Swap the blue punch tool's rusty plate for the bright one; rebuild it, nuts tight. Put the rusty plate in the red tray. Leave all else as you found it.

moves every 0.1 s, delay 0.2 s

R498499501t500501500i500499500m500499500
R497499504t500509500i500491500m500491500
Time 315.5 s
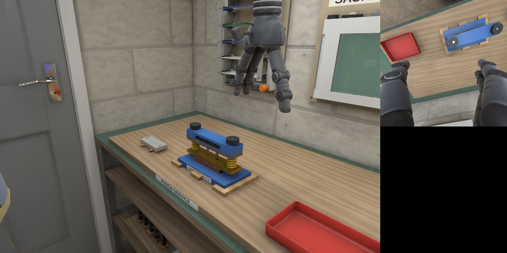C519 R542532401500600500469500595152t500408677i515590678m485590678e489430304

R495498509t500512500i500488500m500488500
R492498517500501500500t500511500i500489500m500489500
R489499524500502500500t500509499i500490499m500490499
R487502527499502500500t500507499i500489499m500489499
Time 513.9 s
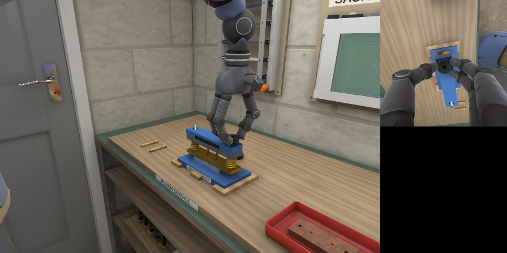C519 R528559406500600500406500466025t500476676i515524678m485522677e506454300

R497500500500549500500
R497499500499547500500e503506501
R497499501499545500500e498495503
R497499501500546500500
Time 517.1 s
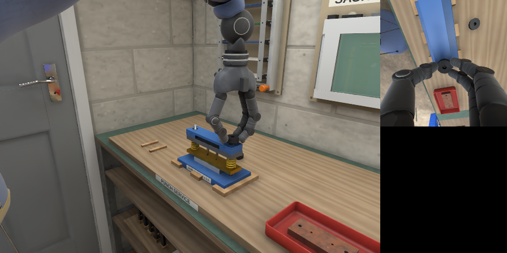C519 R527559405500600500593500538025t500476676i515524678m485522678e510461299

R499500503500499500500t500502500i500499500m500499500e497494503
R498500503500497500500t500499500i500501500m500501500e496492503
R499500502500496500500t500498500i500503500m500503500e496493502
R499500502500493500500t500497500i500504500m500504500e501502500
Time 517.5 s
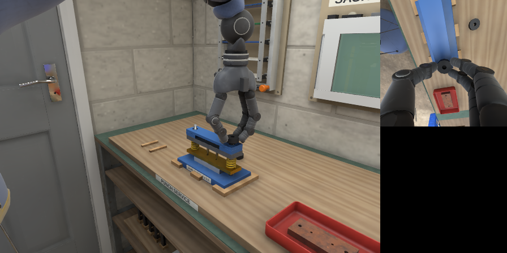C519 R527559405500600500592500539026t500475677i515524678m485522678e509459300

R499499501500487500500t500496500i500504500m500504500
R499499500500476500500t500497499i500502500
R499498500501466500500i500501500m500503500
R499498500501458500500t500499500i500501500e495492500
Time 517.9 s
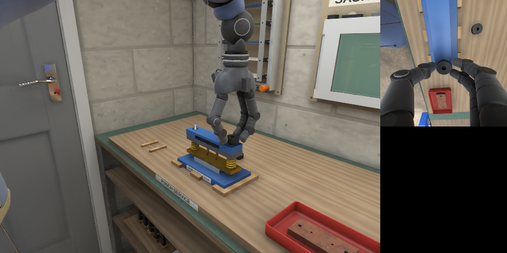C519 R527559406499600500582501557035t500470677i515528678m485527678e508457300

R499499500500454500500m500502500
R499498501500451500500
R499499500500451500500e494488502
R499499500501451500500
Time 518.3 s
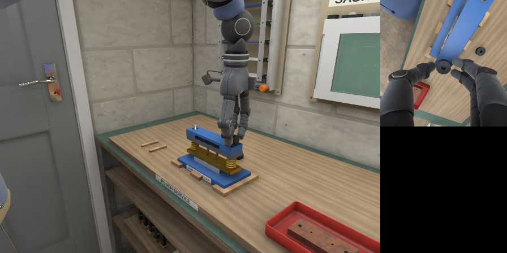C519 R527559406500600500530500596037t500469677i515529678m485529678e505453301

R499498500500450500500e492487503
R499499500500449500500
R499499501500449500500e491487505
R499499501501450500500
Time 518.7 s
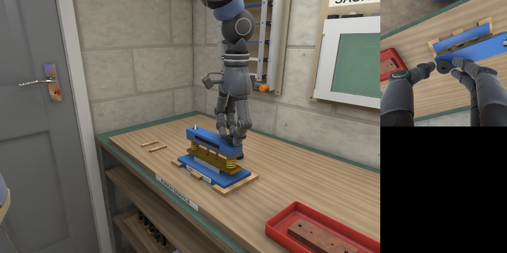C519 R527559405500600500466500594037t500469677i515529678m485529678e503449302

R499498501501449500500e491487505
R499498501500449500500
R499498501500449499500e489486507
R499499501501449500500
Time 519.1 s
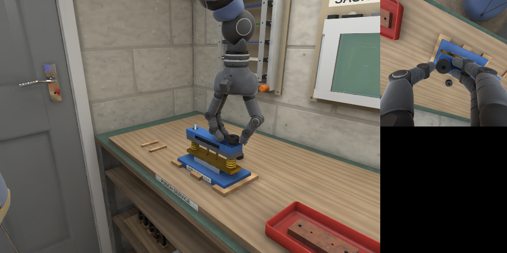C519 R528559406500600500407500537037t500469677i515529678m485529678e497441304

R499498500501449500500e489487506
R499499500500449500500
R498498501500449500500
R499499501501449500500e488486508
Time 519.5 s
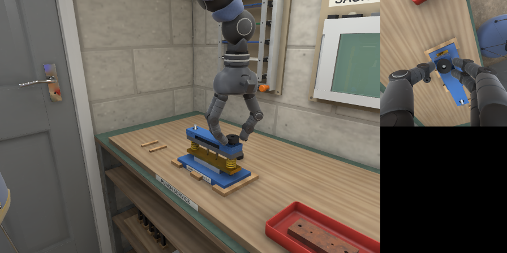C519 R528559406500600500404500472037t500469677i515529678m485529678e493436306

R499499501501449500500
R498498500500448500500
R498498501500447500500e485487511
R499499501501447500500
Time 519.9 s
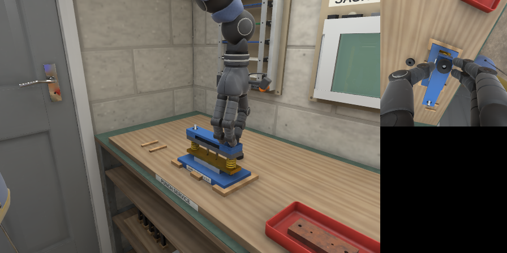C519 R528559406500600500449500414037t500469677i515529678m485529678e487429310

R499499500501447500500
R499498500501447500500e484486513
R498498501501446500500
R498498501500447500500
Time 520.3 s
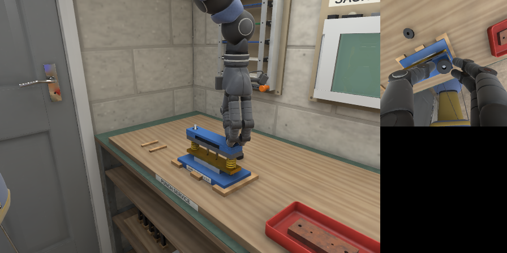C519 R528559406500600500525500403037t500469677i515529678m485529678e481423314

R498499500500447500500
R499499500501448500500
R499499500501450500500
R499498500500462500500e493497508
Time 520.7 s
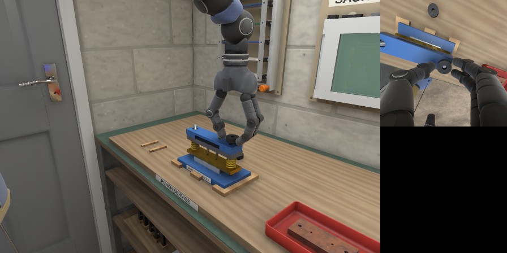C519 R527559406500600500586500449037t500469677i515529678m485529678e473417321

R498498500500481500500
R499499500
hold
hold
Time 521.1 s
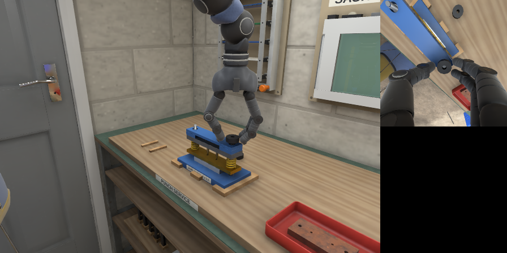C519 R527559406500600500600500492037t500469677i515529678m485529678e469415324

Rt500505500i500495500m500495500e506504499
R498498502e509506496
Rt500505500m500495500e510507495
R499499502500501500500t500505500i500495500m500495500e510507495
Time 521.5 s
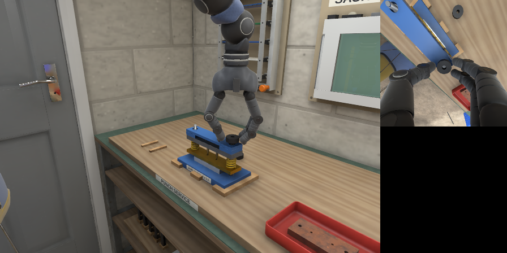C519 R527559406500600500600500492033t500472677i515527678m485527678e469415323

R499498501500502500500t500501500i500495500m500499500e510507495
R498499501500503500500m500501500e512508494
R498499501500507500500t500500499i500495500m500500499e516512491
R499499501499513500500t500504499i500499500m500496499e520515488
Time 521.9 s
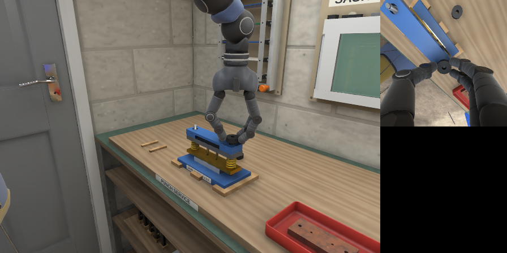C519 R527559406499600500599501489027t500474677i515522678m485525679e472417320

R499499501499524499500t500507498i500496498m500493498
R499499501500534499500t500510497i500495498m500491498
R499499501500544500500
R500499500500551500500t500509497i500494498m500491498
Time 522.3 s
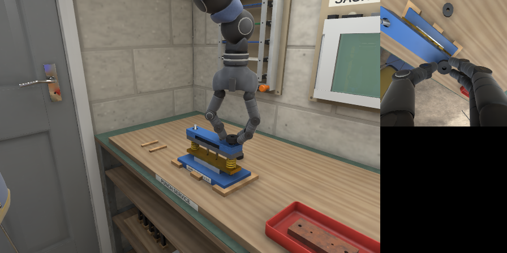C519 R527559406500600500590500457024t500476676i515521678m485525678e480423314

R500499500499553500500t500510497i500493498
R499499500499552500500m500490497
R499499501499551500500m500491497e515516494
R498499500500551500500
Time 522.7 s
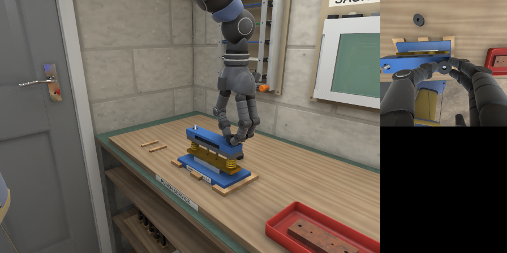C519 R528559406500600500545500411024t500476676i515520678m485525678e486428310

R498499500500552500500
R498499500499552500500e514517495
R498499501499551500500
R498499501499551500500
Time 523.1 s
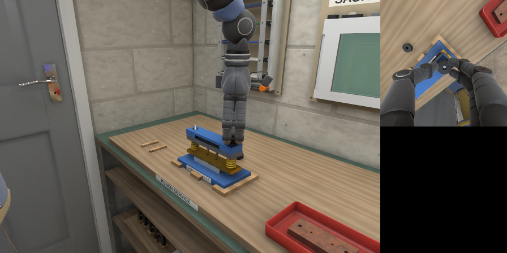C519 R528559406500600501471501404023t500476676i515520678m485524678e493435306

R498499501500552500500e513517496
R497499501500552500500
R497499501499551500500
R497499502499551500500e511517499
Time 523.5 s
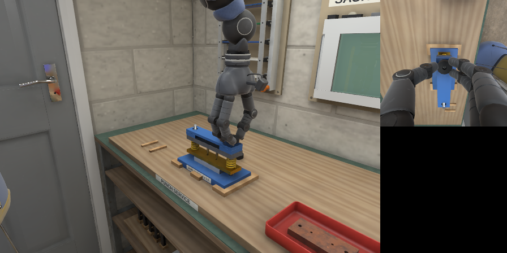C519 R528559405500600500413500451023t500476676i515520678m485524678e498441303

R497499502499551500500
R497499502500550500500
R498499502500549500500e510514498
R498499503500549500500
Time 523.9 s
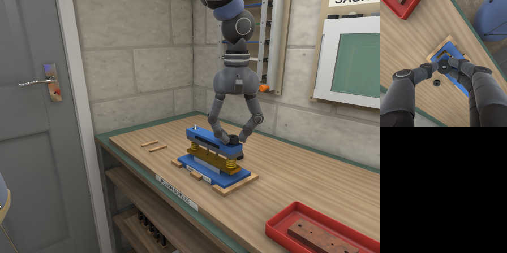C519 R528559405500600500405500532023t500476677i515520678m485524678e503450301

R498499503500549500500
R498499503500549500500e507514499
R498499503500549500500
R498499503500549500500
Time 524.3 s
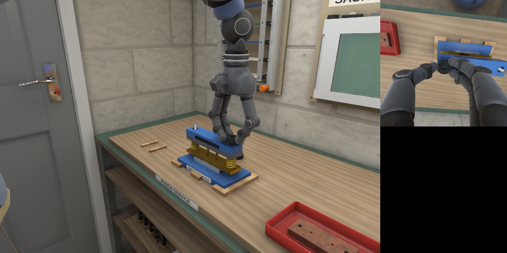C519 R527559405500600500451500587023t500476677i515520678m485524678e506455300

R499499503500549500500e507513500
R499499503500548500500e503504502
R499499503500546500500e498495503
R499499503500546500500
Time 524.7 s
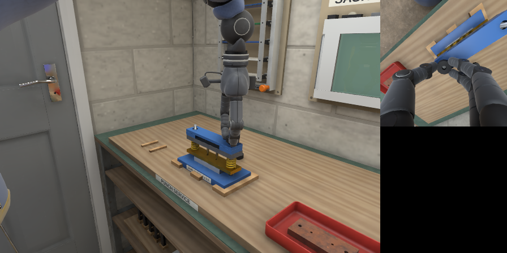C519 R527559405500600500511500599023t500475677i515519678m485523678e508458299

R499499502500547499500e504508500
R499499502500545499500
R499499502500529500500
R499499501500511500500
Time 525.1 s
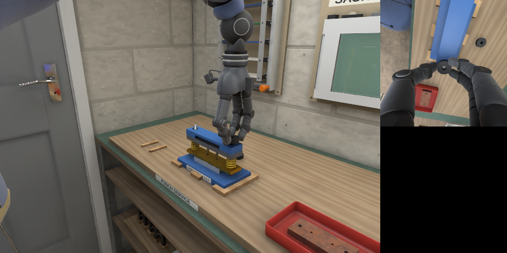C519 R527559406500600500577500564023t500475677i515519678m485523678e509460300

hold
hold
Rt500509497i500496498m500494498e498496501
R499499501500499500500t500503499i500499499m500498499e495491502
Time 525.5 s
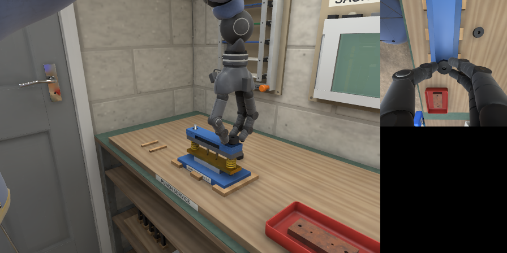C519 R527559406500600500583500556023t500475677i515519678m485523678e509460300

R499499501500496500500t500499500i500501500m500501500e494490502
R499498501500491500500t500498500i500502500m500502500e496494501
R499499501500480500500t500497500i500503500m500503500
R499499501501468500500t500496500i500504500m500504500
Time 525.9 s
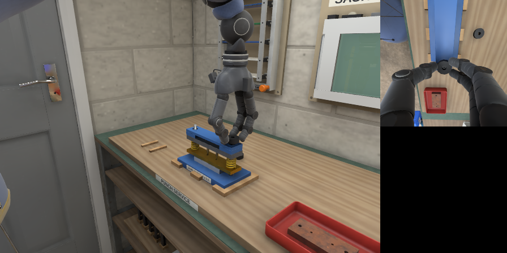C519 R527559406500600500580500559026t500474677i515520678m485524678e507457300

R499499500501458500500t500495500i500508500m500505500
R500498500500453500500t500495499m500503500
R500498500500451500500t500498499m500501500e494489504
R499499501500450500500t500501500
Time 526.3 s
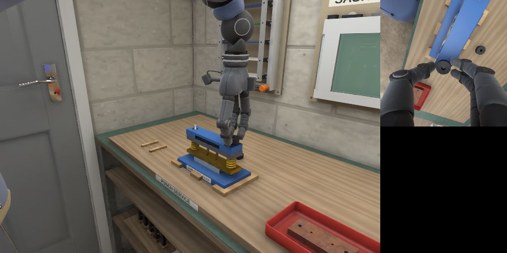C519 R527559406500600500542500591036t500469677i515526678m485529678e506455300

R499499500500450500500e493488503
R499499500501450500500
R499499500501451500500e492488503
R499499500500451499500
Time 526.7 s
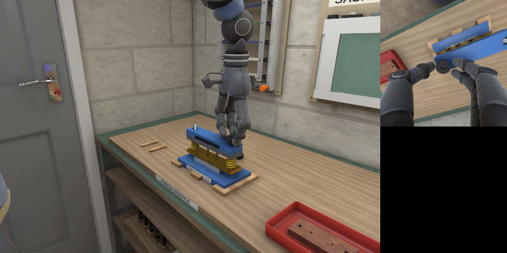C519 R527559406499600500461500592038t500469677i515530678m485530678e502448302

R499498501500450499500
R499498501500450500500e491487506
R499498501500450500500
R499499501501450500500e490487506
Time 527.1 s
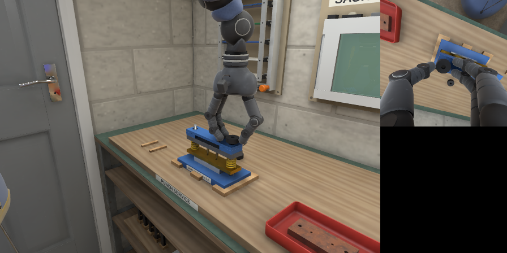C519 R528559406500600500414500551038t500469677i515530678m485530678e499444303

R499499501501449500500
R499499501500448500500
R499498501500447500500e487486510
R499499501500448500500
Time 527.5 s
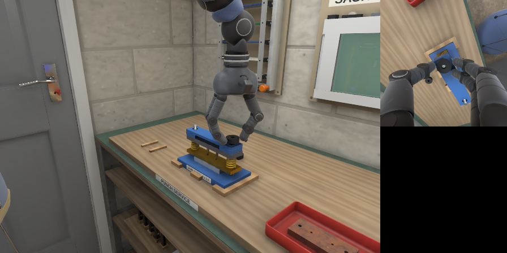C519 R528559406500600500405500469038t500469677i515530678m485530678e493435307

R499498501501448500500e487485508
R498499500501448500500
R498498500501448500500
R498499500500448500500e485487512
